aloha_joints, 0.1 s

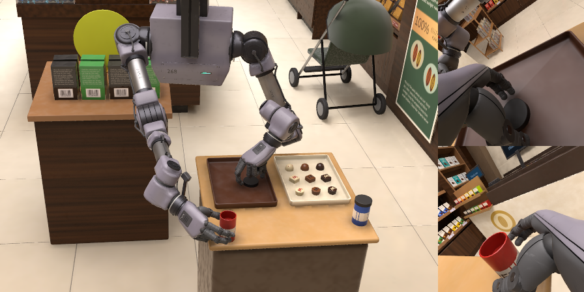R joints 55 -20 34 51 -51 3, 688 159 913, -21 88 -44, 97 23 0, 68, tips 15 5 124, 24 88 125, 5 88 125, -11 40 66, -27 38 59. L joints 3 26 136 58 -101 -26, 389 234 895, 0 1 -100, -47 88 1, 69, tips 15 -5 125, 24 -88 126, 5 -89 126, -11 -40 66, -27 -38 59. Torso joints 399. Base. Camera 2041 160 1963, -87 -2 -50, -4 100 4
[0.058, 0.448, 2.370, 1.005, -1.771, -0.459, 0.71, 0.015, -0.005, 0.125, 0.024, -0.088, 0.126, 0.005, -0.089, 0.126, -0.011, -0.040, 0.066, -0.027, -0.038, 0.059, 0.966, -0.346, 0.601, 0.888, -0.888, 0.061, 0.71, 0.015, 0.005, 0.124, 0.024, 0.088, 0.125, 0.005, 0.088, 0.125, -0.011, 0.040, 0.066, -0.027, 0.038, 0.059, 0.399, 0.000, 0.000, 0.000]

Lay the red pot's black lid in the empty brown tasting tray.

[0.116, 0.509, 2.413, 1.087, -1.795, -0.363, 0.72, 0.016, -0.004, 0.125, 0.025, -0.088, 0.126, 0.005, -0.088, 0.126, -0.011, -0.040, 0.066, -0.027, -0.038, 0.059, 0.966, -0.311, 0.623, 0.909, -0.924, 0.059, 0.71, 0.015, 0.006, 0.124, 0.024, 0.088, 0.125, 0.005, 0.088, 0.125, -0.011, 0.040, 0.066, -0.027, 0.037, 0.060, 0.399, 0.000, 0.000, 0.000]
